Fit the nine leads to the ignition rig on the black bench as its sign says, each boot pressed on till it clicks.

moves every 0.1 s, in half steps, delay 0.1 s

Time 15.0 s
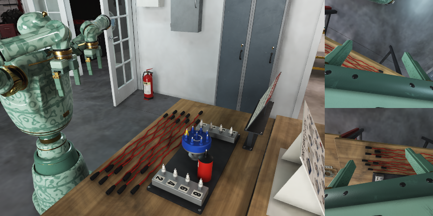C526 R407584460501600500518500598110e350546418 L407596554500600501519499598110e408539625

hold
R499492501 L497492500e490484501
R497478500e493476504 L497478500e476456501
R496464501e488454508 L497464500e469438499
R496460501e486442511 L497460500e472438499
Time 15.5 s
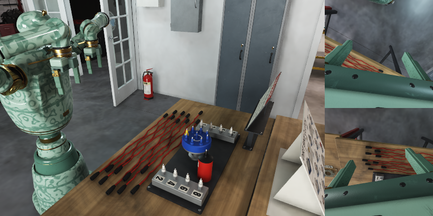C526 R407580460501600500518500598110e349542419 L407592554500600501519499598110e404531625

R500472500e488452511 L499472501e479454498
Re493474507 L503490500e487474498
hold
hold
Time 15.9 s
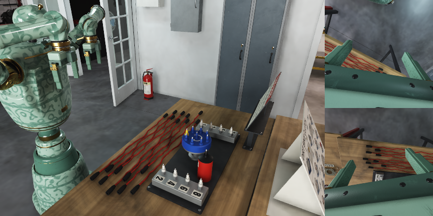C526 R407577460500600500518500598110e347535421 L407589554500600501519499598110e401525625

hold
hold
L499498501
B501500499
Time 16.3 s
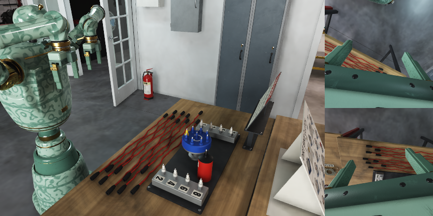C526 R407577460501600500518500598110e347535421 L407589554500600501519499598110e401525625

B503501498
B506502497
B508502496
B510503495
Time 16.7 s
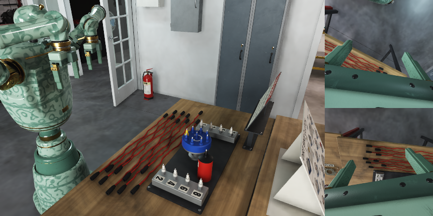C526 R409577459501600500519500598110e349535421 L409589553500600501519499598110e404525624

B512504493
B514504492
B516504491
B519505490
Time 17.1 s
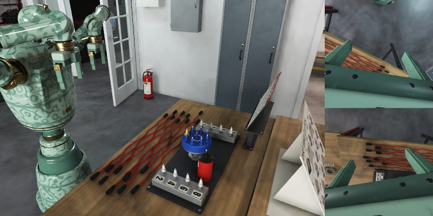C526 R412577458501600500521500598110e352535421 L415589552500600501522499598110e411525623

B521506489
B522507488
B523507487
B525507486
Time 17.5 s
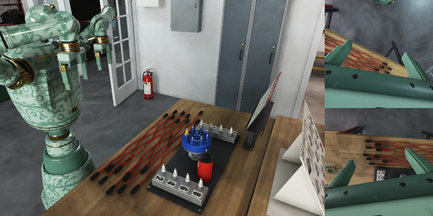C526 R419577456501600500524500597110e357535421 L425589550500600501525499597110e424525621

B526507486
B527508485
B528508485
B530508484
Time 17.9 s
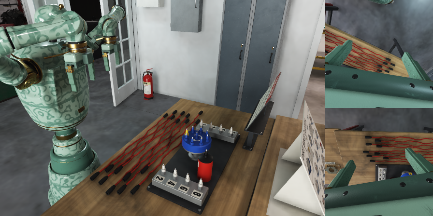C526 R426577453501600500528500596110e363535420 L436589546500600501529499596110e438525617

B530508483
B531508483
B531509483
B531509483
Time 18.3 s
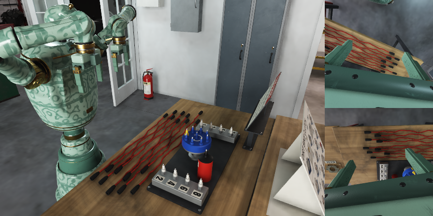C526 R435577448501600500533500594110e370535419 L450589541500600501534499594110e455525612

B531509483
B531508483
B531508483
B531508483
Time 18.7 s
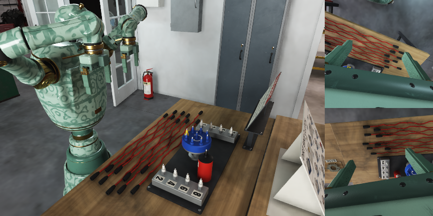C526 R443577444500600500537500593110e377535418 L462589536500600501538499592110e471525607

B530509484
B529509484
B528508485
B527507485
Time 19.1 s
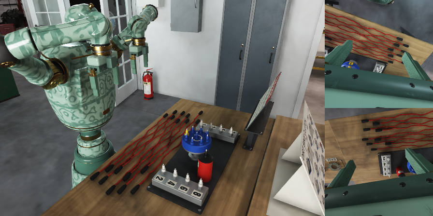C526 R451577440500600500542500591110e384535416 L475589530500600501543499590110e487525601

B525507486
B524507487
B522506488
B521506488
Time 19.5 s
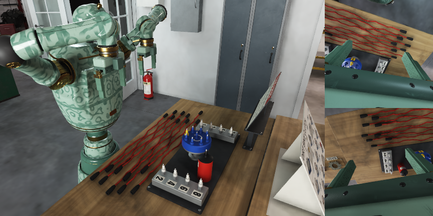C526 R458577435500600500545500589110e389535415 L484589525500600501546499589110e499525595

B519506489
B518505490
B516504492
B513504493
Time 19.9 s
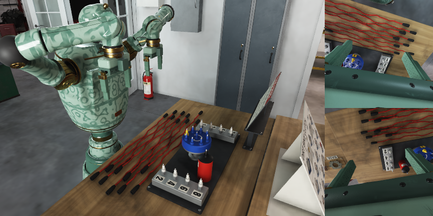C526 R462577432500600500548500588110e393535414 L492589521500600501549499587110e508525590

B511503494
B509503495
B507502496
B504501497
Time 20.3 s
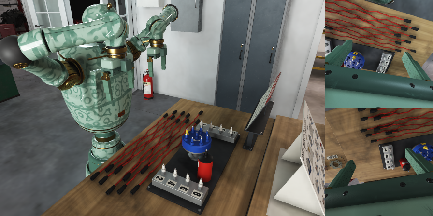C526 R464577430500600500549500587110e395535413 L495589519500600501550499587110e513525588

hold
hold
hold
hold
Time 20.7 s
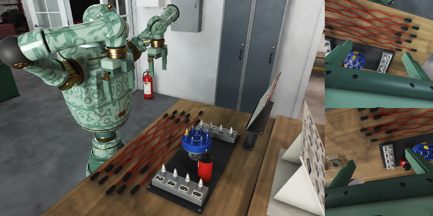C526 R464577430500600500549500587110e395535413 L495589519500600501550499587110e513525588

hold
hold
hold
R514512500507506499500 L501502504500504500500
R530526499514514498500 L504508507503508500500
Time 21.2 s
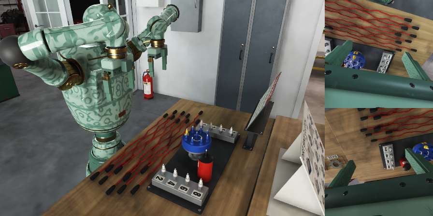C526 R464577430501600500550500587110e396536413 L495589519500600501550499586110e513525588

R545540496521522493500 L508512509504510502500
R552546494524528491500 L510512510504512502500
R554548496526530492500 L508512512504514502500
R555546497526532492500 L508514512504514502500
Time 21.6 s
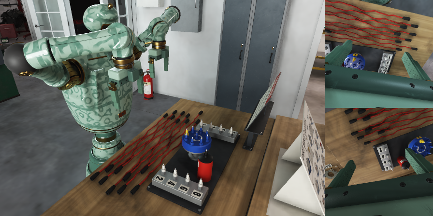C526 R474585429506599515563485576110e401543409 L497591520499600503557498582110e515528588

R555546497524532491500 L510514510506514500500
R554544496524532491500 L510512510506514500500
R552542497524534491500 L508512512504512502500
R552538497524534491500 L508512512503512500500
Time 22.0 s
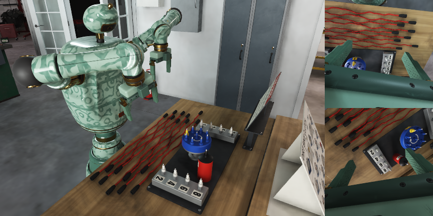C526 R486595429516594530577469556110e405551406 L499594523499600507565495576110e517530588

R551534499523534489500 L508512512503512500500
R551532499523534489500 L508512512504512502500
R551530499523534489500 L508512512504512502500
R551526499522532488500 L510512510504514502500
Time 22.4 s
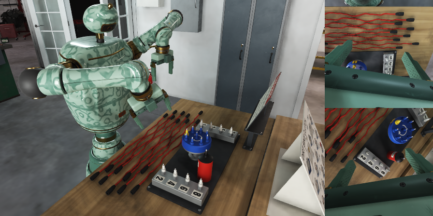C526 R496602428530587540585457531110e408559404 L501597525499600510571494570110e519533589

R551520499522532488500 L510512510506514500500
R550516500523534486500e502522496 L508512509506512500500
R548512501523534486500e503520497 L507512510503512500500
R547508500523534486500e500522497 L508512512503512500500
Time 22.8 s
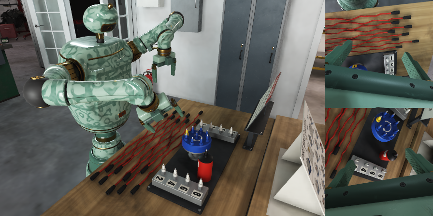C526 R507607428546577544585447503110e409564404 L503600527499599513578492562110e521535589

R547504500522534488500e503524497 L508512512504512502500
R545502501523534486500 L508512512504512502500
R542500501523532486500 L510512510504512502500
R540494501523532486500 L510512510504514502500
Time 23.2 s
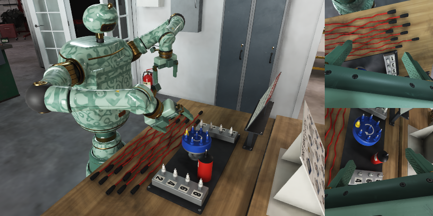C526 R517608428563565543578442474110e410569403 L505602529499599516583492555110e522538590

R537490501522532488500 L507512510506514500500
R534488501522532488500 L507512510504512499500
R530488499522532488500 L510512510503512500500
R526486498523534489500 L510512510504512502500
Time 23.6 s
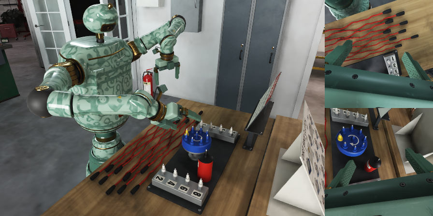C526 R524606428577553537564443449110e410571403 L507605531501598519588490547110e523540590

R523484498521534491500 L508512512504512502500
R520486498521532491500 L507512510504512502500
R514488498517526492500e511446509 L505510509503510500500
R510494507514518495500e525416520 L506506506503508500500e503504500
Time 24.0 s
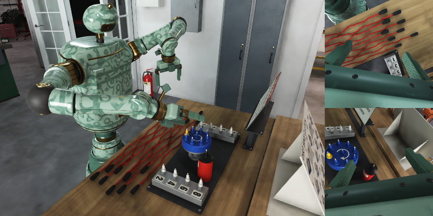C526 R529603428587542525546449427110e411565404 L508608533501598522592491538110e524542591

R506492503511514497500e537384539 L504504504e503506503
R502490496510516499500e534398542 L504504504500504500500
R500490486511520497500e523434533 L504506507503506500500
R502494487516526496500e514464520 L505508509503510500500
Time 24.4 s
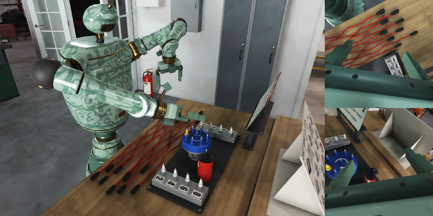C526 R530602428590538519536454419110e417546411 L510609534502597522593490535110e525543591

R500494489518532496500e510480513 L507510507504512502500
R496494490520536498500e505486509 L510512510504512502500
R490498493521536499500e503490506 L508512512504512502500
R485500493521536499500e503490506 L508512512503514500500
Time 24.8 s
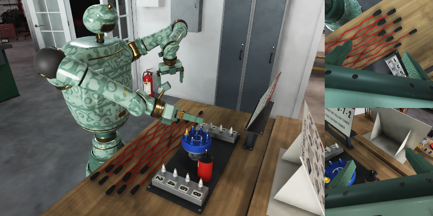C526 R530601426594535503516465408110e418543413 L511611536503597525596490527110e526546591

R479504492523536501500e500488506 L510512510503514500500
R475506491521536502500e497492503 L510512510506512500500
R472508491520536503500e494502497 L510512510506512500500
R466512491520536503500e492512491 L510512510504514502500
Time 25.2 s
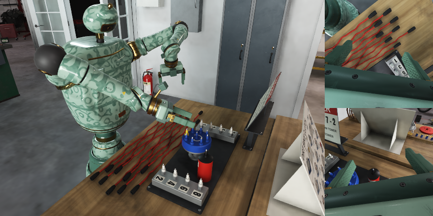C526 R526601424592536485492480402110e418542413 L513614538505596528598490517110e527548592

R462516492521536505500e489522486 L510512510503514500500
R458518493520536506500e489530483 L510512510503514500500
R453520495520536506500e489532483 L508514512504514502500
R449520496518536508500e491534484 L508514512506512500500
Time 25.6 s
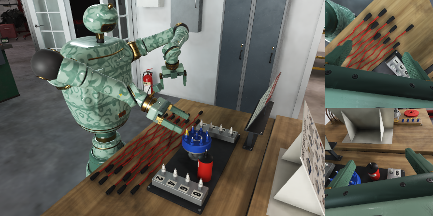C526 R518605422584543467467493406110e415547410 L516617540507595530599491507110e528551593

R448522494518536508500e491536484 L510512510506512500500
R446522496517538506500e496540484 L510512510504514502500
R445524497517538506500e497528489 L510512510504514502500
R443524499518536508500e504514499 L511512512504514502500
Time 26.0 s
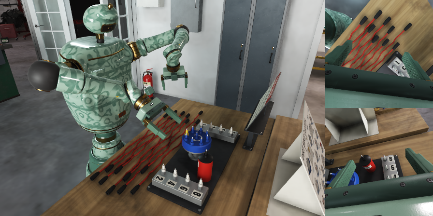C526 R507609421571552453444502417110e414554407 L518620542509594532600492497110e528554594

R443524499518536508500 L511514512504514502500
R443522499517538506500 L510512510503514500500
R443524501515538507500 L508514512504514499500
R445524503517538506500 L510512510506514500500
